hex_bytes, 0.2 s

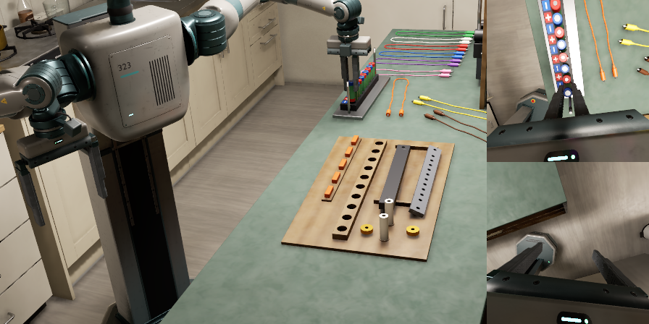R -429 692 1204, 0 100 0, -79 0 -62, 128. L 251 869 2092, 2 100 4, 91 0 -42, 20. Base. Camera 960, -5 47 88, 99 11 0

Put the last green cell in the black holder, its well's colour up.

8008008008008008000007F8804820800800800FFF800800800
